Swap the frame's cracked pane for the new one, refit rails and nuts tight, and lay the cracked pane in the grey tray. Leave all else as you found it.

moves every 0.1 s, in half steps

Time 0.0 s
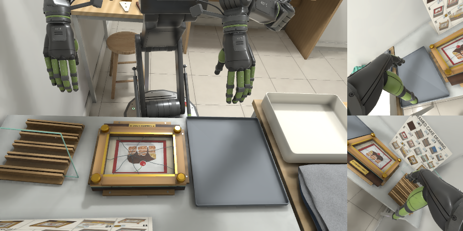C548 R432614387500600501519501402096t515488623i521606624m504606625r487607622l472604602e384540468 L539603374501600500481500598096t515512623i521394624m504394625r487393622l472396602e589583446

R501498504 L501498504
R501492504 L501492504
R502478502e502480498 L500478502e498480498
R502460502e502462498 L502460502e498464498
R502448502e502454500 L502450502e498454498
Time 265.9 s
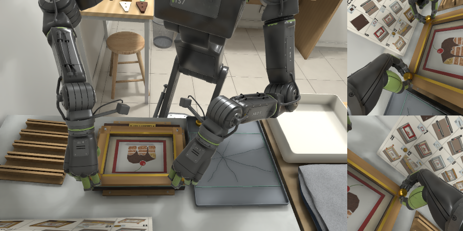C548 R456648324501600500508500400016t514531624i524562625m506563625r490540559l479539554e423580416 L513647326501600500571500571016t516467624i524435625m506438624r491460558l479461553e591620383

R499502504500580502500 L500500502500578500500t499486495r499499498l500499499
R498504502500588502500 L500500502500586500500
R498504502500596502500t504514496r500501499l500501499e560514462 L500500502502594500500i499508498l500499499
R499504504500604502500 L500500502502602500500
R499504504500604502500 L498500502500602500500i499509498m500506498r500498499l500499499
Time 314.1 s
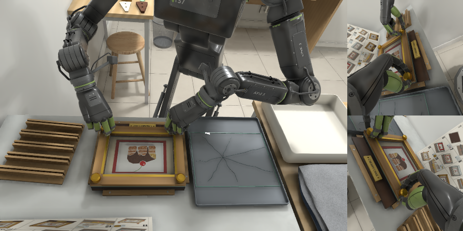C548 R454648366500600501549501413017t515531624i523562624m506563625r490540563l479539557e422616457 L511647367501600500599499516016t515467624i524435626m506437625r491460562l479461556e607615386

R500496502498612502500r500500497l500500498e564554516 L502496502500612502500t501487496i499510497m500508497r500500497l500500498
R502496502498614502500l500500498 L502494502500616500500t501486496r500500497l500500498
R500494502498602500500t501509498i499496499m500494498 L502494502500604500500t500491498i499507499m500506498r500500499l500500499
R500494502500556500500t500502500i500499500m500498500r500500501l500500501 L503494504502558502500t500498500i500502500m500502500r500500501l500500501
R500496502500502502500t500499500i500502500m500501500 L503494504502502500500t500502500i500499500m500499500
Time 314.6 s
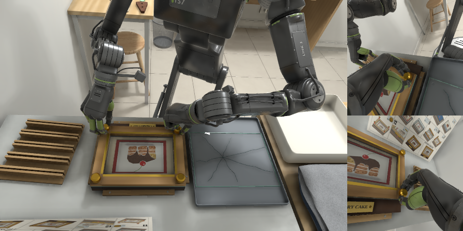C548 R454647366501600500464500407018t515530624i523562625m507564625r491540561l479540555e439628457 L511647367499600500575500434017t515467624i524434626m506436626r491460560l479460554e597608373

R500496502500442502500t500497500i500504500m500503500 L503496506500442498500t500504499i500496499m500497499e534512528
R500496502500400500500t500497499i500504500m500504499 L503496506500402500500t501507500i500494500m500495499r500500501
R500496502500386500500i500502500 L501498504500388500500t501507500i499495500m500495499r500500502l500500502
R498498500500386498500t500498500i500501500m500503500r500500501l500500501 L500500502502388500500i500499500r499499504l500500503e524538560
R498500498500388498500t500498501i500502501r500500502l500500502 L498500502500388502500
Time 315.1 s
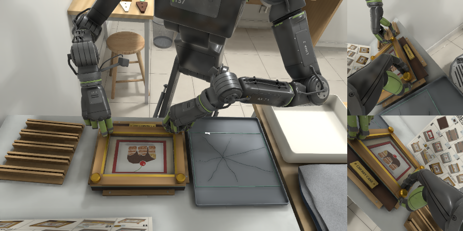C548 R455647366499600500544501410026t515526623i523566625m507568625r491540562l479540556e422616457 L512647368500600501600499510031t515475624i524429626m506429625r490460563l479461557e608613384

R500498500499388496500t500503501i500498501m500496501r499500504l500499504e479460443 L498500502500388500500t500495500i500506500m500506500r500500503l500500503
R500498502499386496500 L498500502500386500500t500495500i500506500m500510500
R502498502500390498500t500505500i500495500m500495500 L500500502500390498500i500506500m500505500
R500498500500434498500t500505500i500495500m500496500 L500498502500432498500t500496500i500506500m500505500
R502498500500488498500t500505499i500497499m500498499l500500499 L500498502498486498500i500502500
